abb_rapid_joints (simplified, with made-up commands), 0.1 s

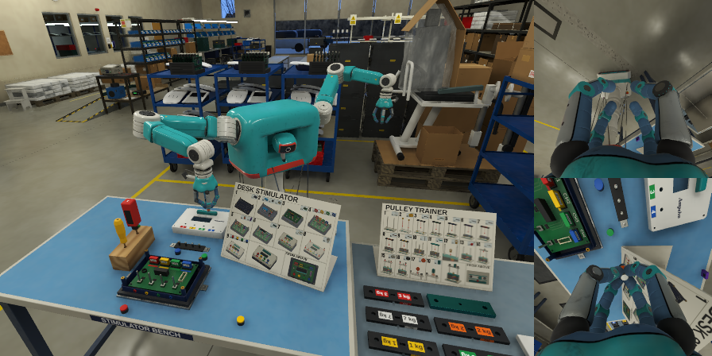R joints 114 117 -119 129 -81 80 132, 281 -469 223, -1 0 -100, 23 97 0, 5, tips 0 -8 121, 11 0 122, 0 10 123, -8 0 121. L joints 63 146 -75 111 -60 83 21, 154 621 324, 1 -1 -100, 76 65 0, 32, tips 0 23 123, 23 0 123, 0 -23 123, -23 0 123. Torso joints 557. Base. Camera 1183 -758 800, -76 46 -45, 53 85 -2
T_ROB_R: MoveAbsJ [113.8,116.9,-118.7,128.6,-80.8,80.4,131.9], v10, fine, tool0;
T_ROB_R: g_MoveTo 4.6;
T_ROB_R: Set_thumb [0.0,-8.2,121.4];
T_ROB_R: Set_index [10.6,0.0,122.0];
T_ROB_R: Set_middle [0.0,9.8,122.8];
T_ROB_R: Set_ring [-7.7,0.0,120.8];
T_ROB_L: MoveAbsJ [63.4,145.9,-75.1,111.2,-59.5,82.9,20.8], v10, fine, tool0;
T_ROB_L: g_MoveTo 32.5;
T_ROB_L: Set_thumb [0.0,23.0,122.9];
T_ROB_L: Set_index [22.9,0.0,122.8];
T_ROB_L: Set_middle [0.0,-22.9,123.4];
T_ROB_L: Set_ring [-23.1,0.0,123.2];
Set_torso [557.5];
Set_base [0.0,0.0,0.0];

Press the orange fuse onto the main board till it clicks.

T_ROB_R: MoveAbsJ [105.7,115.6,-124.2,124.8,-86.5,68.7,134.2], v400, fine, tool0;
T_ROB_R: g_MoveTo 0.0;
T_ROB_R: Set_thumb [0.0,15.6,102.5];
T_ROB_R: Set_index [-25.3,1.0,86.1];
T_ROB_R: Set_middle [1.0,-28.2,83.8];
T_ROB_R: Set_ring [23.3,1.0,93.9];
T_ROB_L: MoveAbsJ [63.4,145.8,-75.1,111.2,-59.6,82.9,20.8], v10, fine, tool0;
T_ROB_L: Set_thumb [0.0,23.0,122.7];
T_ROB_L: Set_index [23.2,0.0,122.9];
T_ROB_L: Set_middle [0.0,-23.4,123.3];
T_ROB_L: Set_ring [-23.5,0.0,123.0];
Set_base [-0.1,0.0,0.0];
